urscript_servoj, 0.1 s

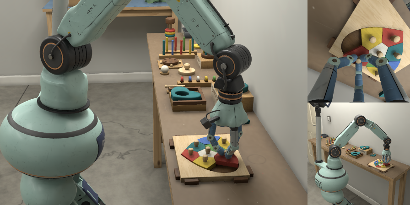R joints 35 31 98 7 45 -137, 415 -294 42, 0 0 -100, -15 99 0, 7, tips 0 -12 145, 9 6 145, -10 6 144. Torso joints 275. Base. Camera 163 -1259 613, 6 92 -40, 100 -7 -1
servoj([0.6024, 0.5452, 1.7019, 0.1161, 0.7812, -2.3971])
rq_move(243)
set_thumb([0.000, -0.012, 0.145])
set_index([0.009, 0.006, 0.145])
set_middle([-0.010, 0.006, 0.144])
set_torso([0.275])
set_base([0.000, 0.000, 0.0000])

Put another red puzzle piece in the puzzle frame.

servoj([0.6019, 0.5543, 1.7024, 0.1173, 0.7731, -2.3977])
rq_move(224)
set_thumb([0.000, 0.010, 0.131])
set_index([-0.017, -0.011, 0.123])
set_middle([0.016, -0.010, 0.123])
set_base([0.000, 0.000, -0.0001])
